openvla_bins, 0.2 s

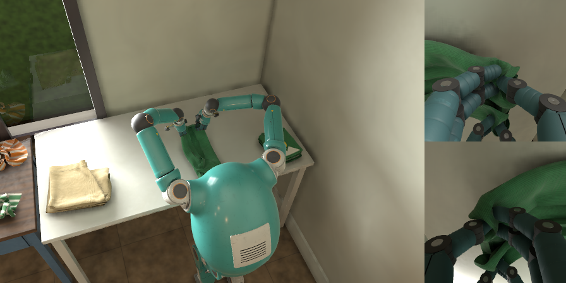R -81 -88 2055, -35 42 84, 35 89 -30, 0, tips 0 -10 145, 12 4 145, -12 5 147. L -172 -60 2026, 2 31 95, -36 -88 30, 0, tips 0 10 145, 12 -1 145, -12 -2 147. Base. Camera 1608, 4 -65 -76

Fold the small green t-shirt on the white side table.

130 127 122 138 124 132 0 128 128 128 128 128 128 128 128 128 130 127 123 138 126 131 0 128 128 128 128 128 128 128 128 128 128 128 128
